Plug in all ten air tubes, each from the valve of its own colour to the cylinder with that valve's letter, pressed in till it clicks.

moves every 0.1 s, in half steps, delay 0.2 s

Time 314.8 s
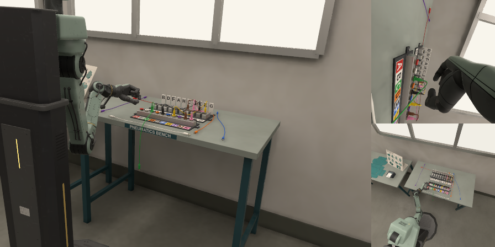C517 R438604673593536496512480597014t522533629i523580631m508552590r487548579e384638575

R457542394497516499500
R461560396496516501500
R468578406494514502500
R477598424494514502500
R488614443494514502500
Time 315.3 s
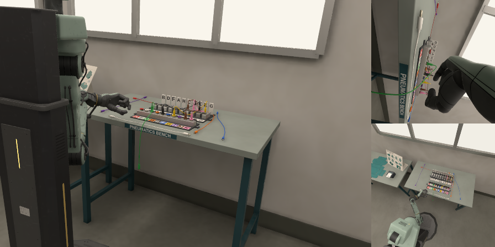C517 R427617644592536483524483595014t522533629i523580631m508552590r487548579e385641550

R497624463494514502500
R504630481493514504500
R509630496493512504500
R514626507495512503500
R521614520496514505500
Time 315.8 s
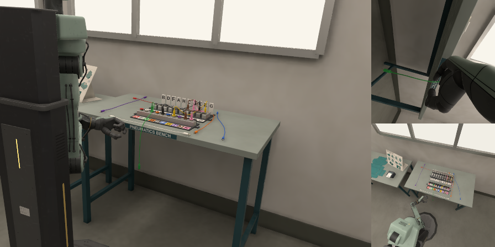C517 R426653632588535469537489592014t522533629i523580631m508552590r487548579e388641539

R527598530496514505500
R531576539496514505500
R533554545497514507500
R528536541499510506500
R519524531499506503500
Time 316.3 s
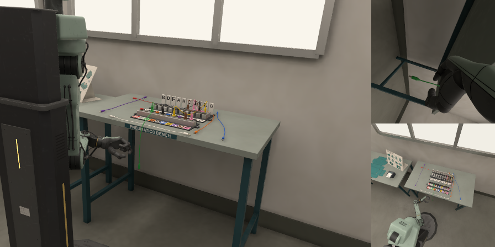C517 R432677639582536456549493587014t522533629i523580631m508552590r487548579e384641555

R512514518501504502500
R507506510501502502500
R503502505
hold
R500500500
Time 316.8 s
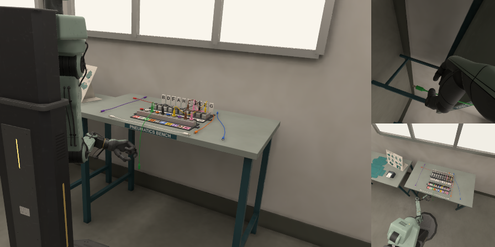C517 R436682645579537451555494584014t522533629i523580631m508552590r487548579e384640563

hold
hold
R508510494
R518520488501500502500
R522524485504500502500
R522524485
